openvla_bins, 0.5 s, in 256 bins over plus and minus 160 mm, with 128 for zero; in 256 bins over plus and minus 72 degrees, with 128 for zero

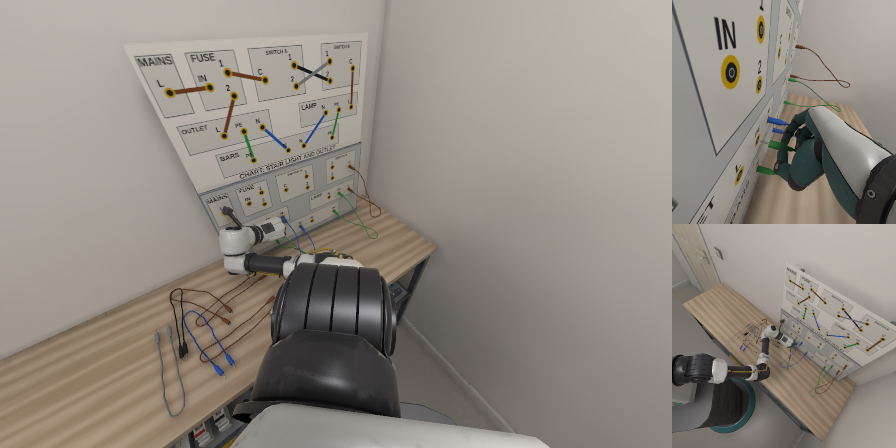R -228 23 856, -7 23 97, 83 -53 19, 1, tips 18 35 106, 20 55 108, 6 45 63, -10 42 56, -22 42 51. Base. Head -84 43. Camera 750, 0 -73 -68

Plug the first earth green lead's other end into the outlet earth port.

124 123 131 129 128 129 1 128 128 128 128 128 128 128 128 128 128 128 128 128 128 128 128 128 128 128 128
